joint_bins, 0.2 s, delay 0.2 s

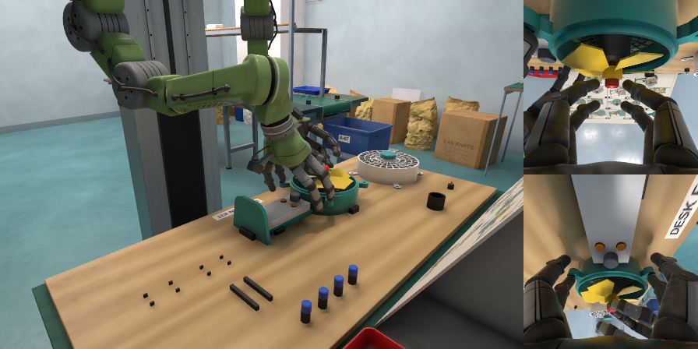R joints -16 -23 58 66 164 114 -19, 429 3 63, 0 39 -92, -100 -1 0, 115, tips 18 -65 147, 18 65 146, -18 66 146, -18 -66 146. L joints -42 -37 14 117 114 60 133, 428 85 110, 88 1 -47, -1 100 0, 32, tips 18 24 147, 18 -24 147, -18 -24 147, -18 24 147. Torso joints 761. Base. Camera 853 -475 351, -70 61 -37, 67 75 -2

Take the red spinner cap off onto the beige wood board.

128 128 128 128 128 128 128 231 128 128 128 128 128 128 128 126 128 128 129 128 128 128 128 128 128 128 128 64 128 128 128 128 128 128 128 128 128 128 128 128 128 128 128 128
